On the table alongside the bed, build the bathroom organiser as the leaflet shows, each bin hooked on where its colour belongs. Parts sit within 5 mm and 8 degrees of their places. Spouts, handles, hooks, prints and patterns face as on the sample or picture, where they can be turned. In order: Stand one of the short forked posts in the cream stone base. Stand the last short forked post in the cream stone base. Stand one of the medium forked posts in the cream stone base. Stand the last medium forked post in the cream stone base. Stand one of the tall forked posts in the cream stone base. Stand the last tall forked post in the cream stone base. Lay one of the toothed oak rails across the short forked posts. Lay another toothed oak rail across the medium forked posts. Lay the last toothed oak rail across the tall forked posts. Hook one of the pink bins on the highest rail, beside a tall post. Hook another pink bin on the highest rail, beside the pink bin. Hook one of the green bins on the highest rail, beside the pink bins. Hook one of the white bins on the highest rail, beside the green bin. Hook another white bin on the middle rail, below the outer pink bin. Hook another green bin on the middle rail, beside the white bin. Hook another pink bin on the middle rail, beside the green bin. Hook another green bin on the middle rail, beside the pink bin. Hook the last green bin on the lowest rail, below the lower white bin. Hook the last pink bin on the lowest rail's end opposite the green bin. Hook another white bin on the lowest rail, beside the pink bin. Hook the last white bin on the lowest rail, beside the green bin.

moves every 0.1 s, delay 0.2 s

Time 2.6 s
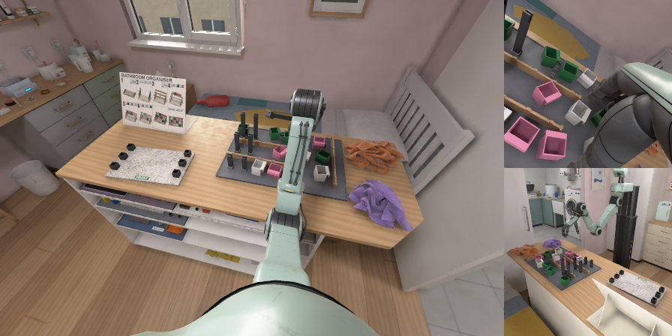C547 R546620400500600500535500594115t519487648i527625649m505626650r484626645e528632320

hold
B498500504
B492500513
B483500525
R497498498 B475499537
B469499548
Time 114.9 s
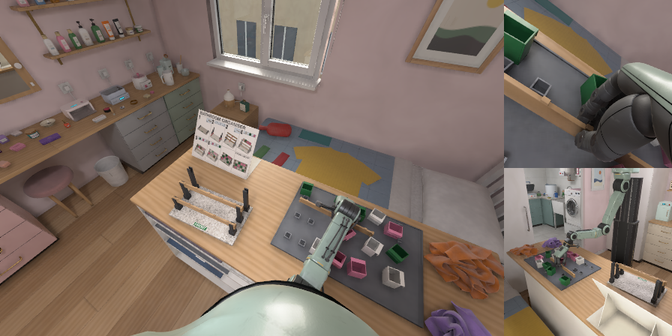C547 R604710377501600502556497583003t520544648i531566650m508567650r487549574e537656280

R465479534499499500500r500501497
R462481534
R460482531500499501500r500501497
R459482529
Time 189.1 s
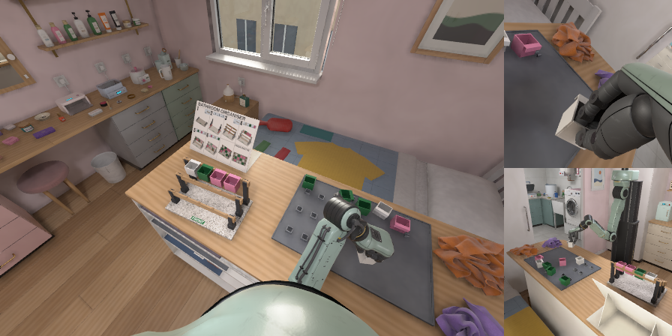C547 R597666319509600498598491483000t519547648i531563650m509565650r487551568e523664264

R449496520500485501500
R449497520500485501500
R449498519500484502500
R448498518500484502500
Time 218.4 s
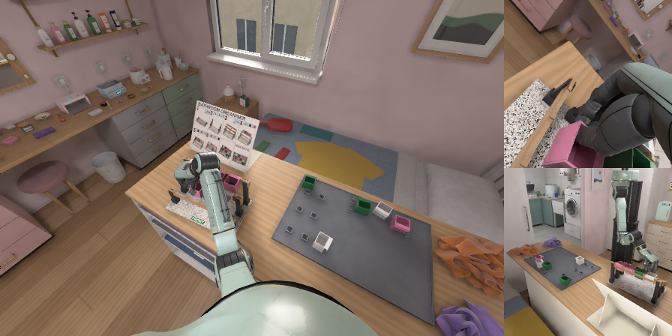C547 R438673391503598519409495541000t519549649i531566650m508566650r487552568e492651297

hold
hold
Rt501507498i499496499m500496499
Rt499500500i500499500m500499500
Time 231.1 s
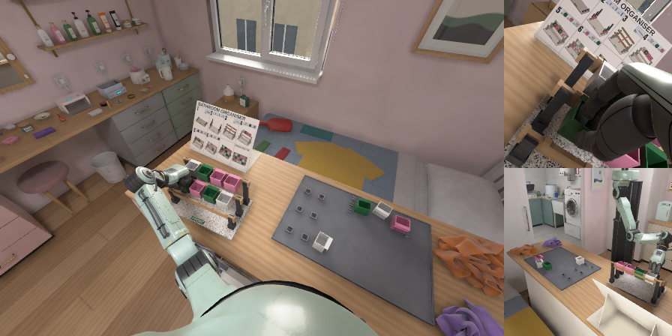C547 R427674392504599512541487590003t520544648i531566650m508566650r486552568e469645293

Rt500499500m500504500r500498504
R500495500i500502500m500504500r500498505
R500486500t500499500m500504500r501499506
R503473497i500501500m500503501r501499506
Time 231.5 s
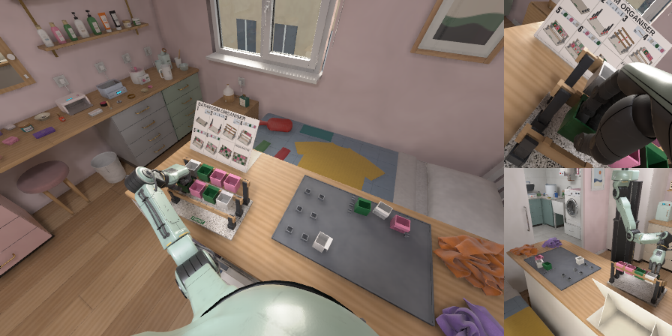C547 R426674392504599512541487590010t520541648i531571650m508570649r486551570e469645293

R507462490m500501500r501499505
R514456485m500499500r500499504
R521456483m500499500
R531463484
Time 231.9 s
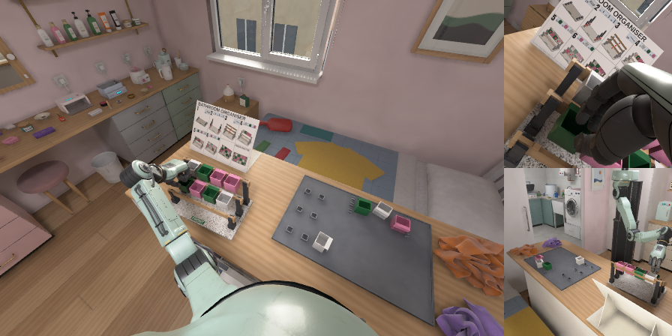C547 R428663390504599512541487590014t520540648i531572650m508574650r487549577e469645293

R541473487
R548484489
R552492491
R554498492
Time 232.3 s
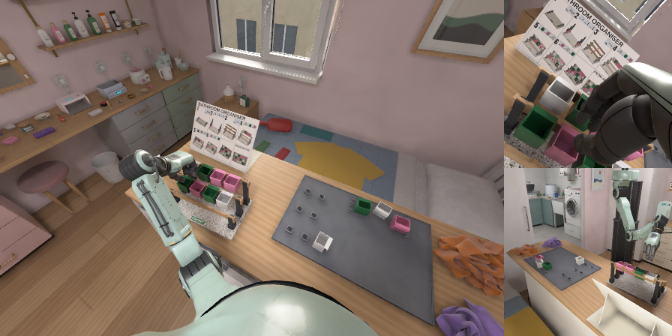C547 R441647383504599513541487590013t520540648i531572650m508573650r487548580e473647293

R553501494499501499500
R553504495
R553506495
R553508496499501500500
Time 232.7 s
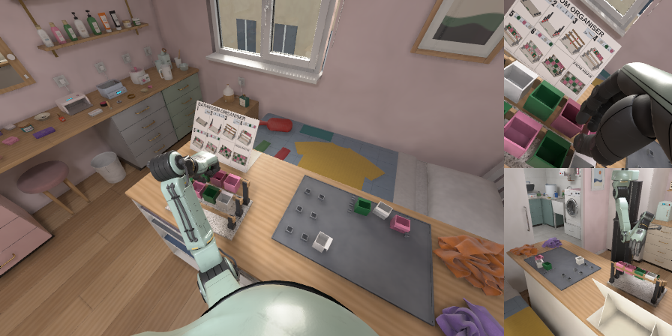C547 R464645380504599512541488590013t520540648i531572650m508573650r487548580e484652290

R553508497
R553509497
R552510497
R552510498
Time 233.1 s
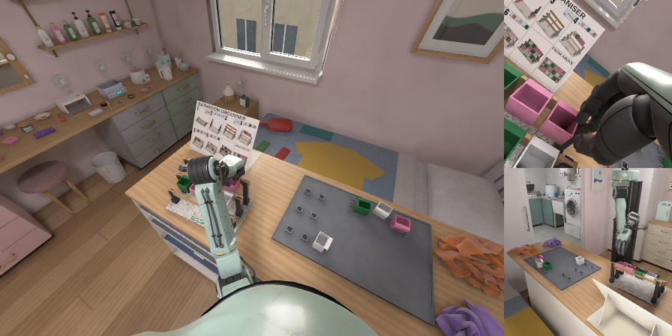C547 R487648378503599511542489590013t520540648i531572650m508573650r487548580e496657286

R552510498499501499500
R552511498
R552511499
R552511499
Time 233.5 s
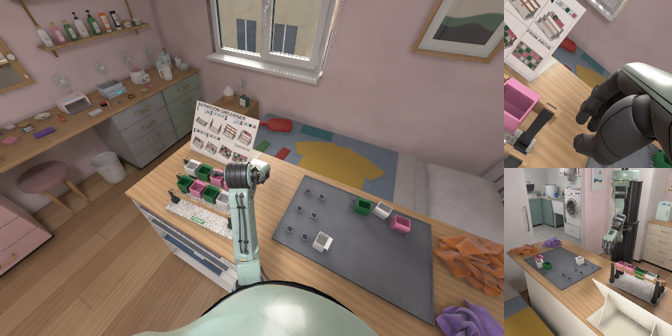C547 R510653377504599510542489590013t520540648i531572650m508573650r487548580e506660281

R552511499500501500500
R551512499
R551512499
R552512499500501499500
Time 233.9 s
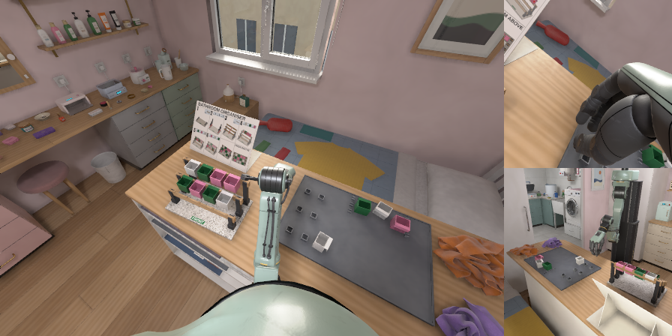C547 R534658376503599509543490590013t520540648i531572650m508573650r487548580e514661278

R552511500
R551511500
R551512499
R552513499500501500500
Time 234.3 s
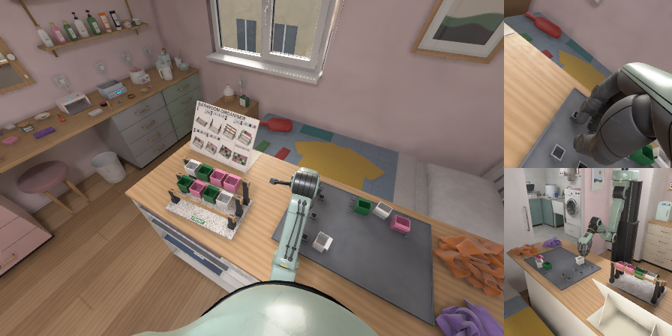C547 R557663376504600509543490590013t520540648i531572650m508573650r487548580e522661277

R552512500
R551512500500501499500
R551512499
R551512499
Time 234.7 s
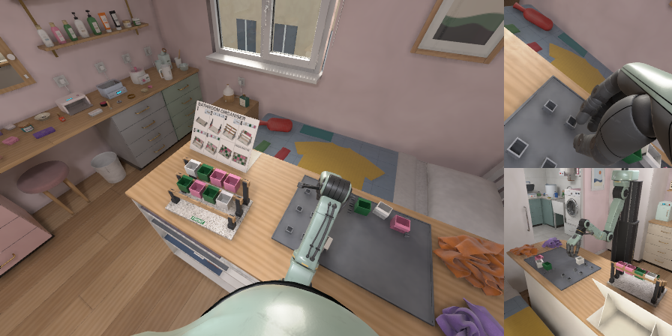C547 R580669376503600509544491589013t520540648i531572650m508573650r487548580e530659279

R551512499
R551512499500501499500
R551513499
R551513500
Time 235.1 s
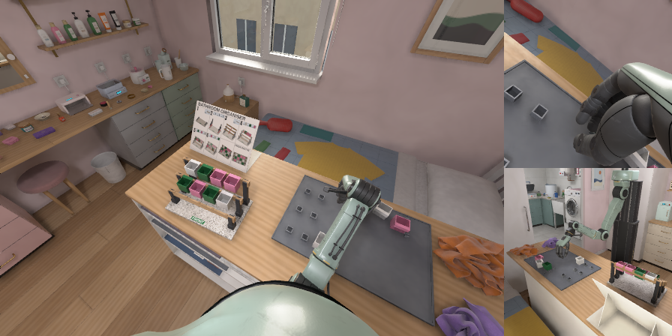C547 R602674375503600508544491589013t520540648i531572650m508573650r487548580e541655281

R550514499
R541513499
R528513500500501499500
R516510500
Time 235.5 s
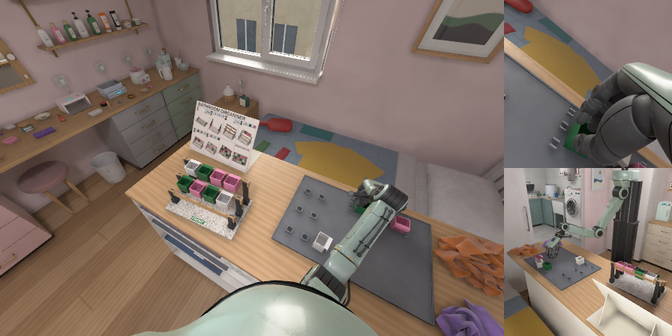C547 R625680374503600508545491589013t520540648i531572650m508573650r487548580e553648285

hold
hold
R498500501500500500500
hold
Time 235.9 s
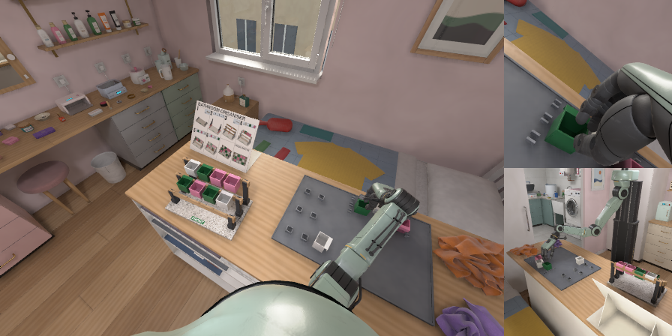C547 R634684374504600508546491589013t520540648i531572650m508573650r487548580e558645286

hold
hold
R500509502
R500518503500499500500
R500520502
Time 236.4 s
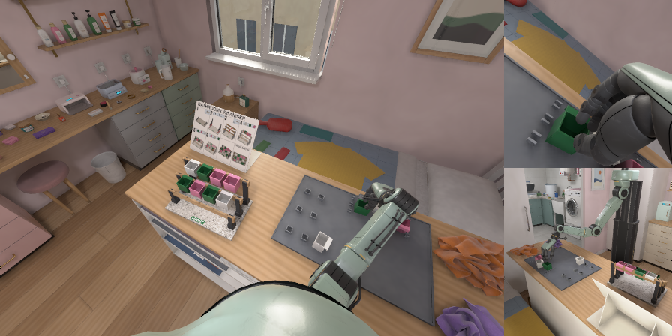C547 R633684374504600508546491589013t520540648i531572650m508573650r487548580e557645286

R500518501i500499500m500498500
R500515500t499503500i500495500m500495500
R500510499
R500505499t500503500i500495500m500495500
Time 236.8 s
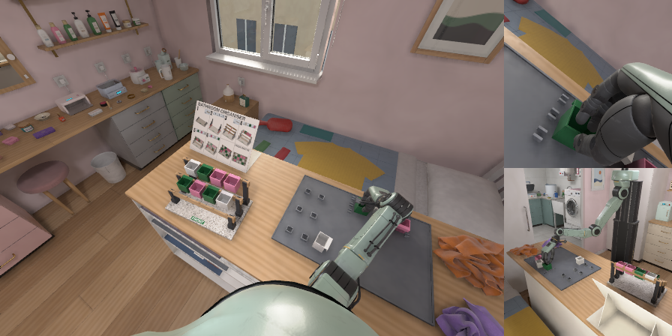C547 R634692375503600508545492589013t520540648i531572650m508573650r487548580e557645286

Rt500503500i500495500m500495500
Rt500503500i500495500m500495500
Rt500503501i499496500m500495500
Rt500501500i499499500m500499500
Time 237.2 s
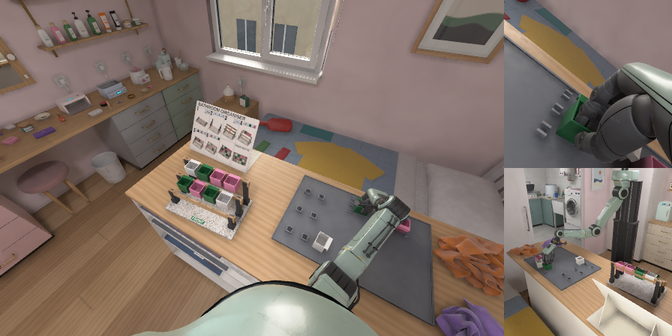C547 R634695375504600508545491589004t520544648i531566650m508566650r487548580e557645286

Rt501506498i499497499m499497498r500500498
R499499500t501512495i499495497m499495496r500500496
R498491500t501513495i499494497m499494496
R494482499t501513495i498493497m500493497r500500496
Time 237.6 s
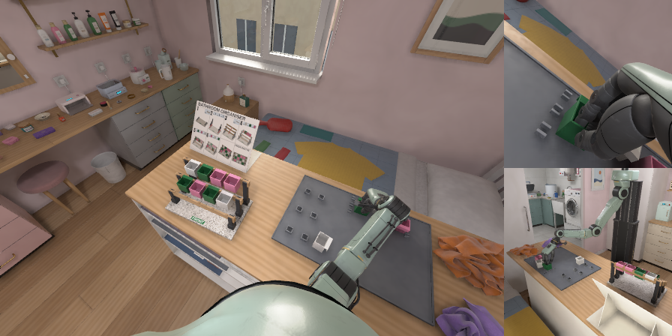C547 R634695375504600508545491589000t519545649i531564650m508564650r487548579e557645286

R479480496t501512496r500500497
R462483493r500500497
R453487491i499493498m499494497r500501497
R450488490
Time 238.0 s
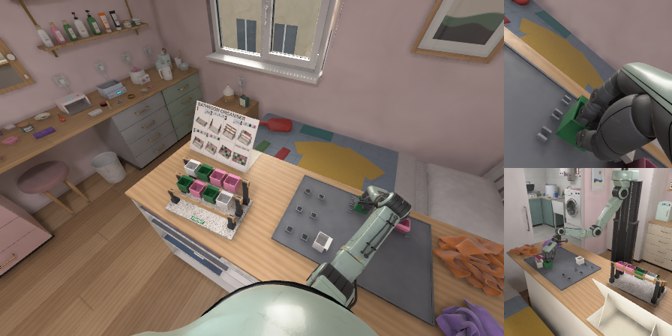C547 R629689374504600508545491589000t519546648i530563650m509563650r487549574e554648284

R449489490t501513496r500501497
R449490490
R449490489499500501500r500501497
R449490489
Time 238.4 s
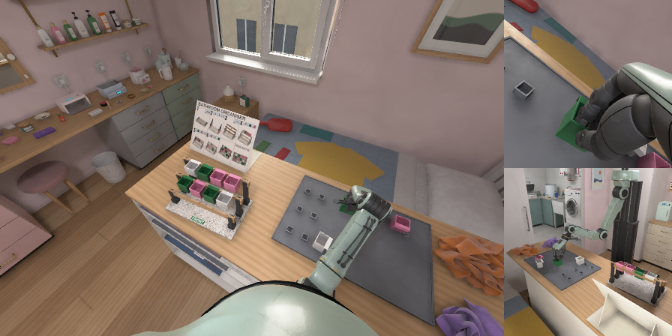C547 R608684370504600508545491589000t519546648i531563650m508563649r487550571e540657277

R449490490
R449490490r500501499
R449490489
R449491489
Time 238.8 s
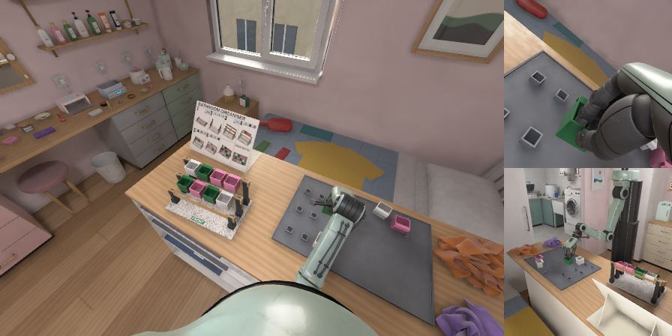C547 R586679365504600508545491589000t519546648i531563650m508563650r487551568e528662269

R449491489
R449491488
R449490488500501501500
R450490489
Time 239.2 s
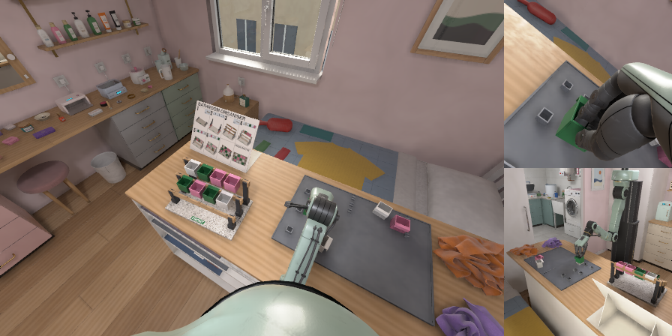C547 R564675360504600508545491589000t519546648i531563650m508563650r487551567e518665262

R449491489
R449491489
R449491489
R449491489
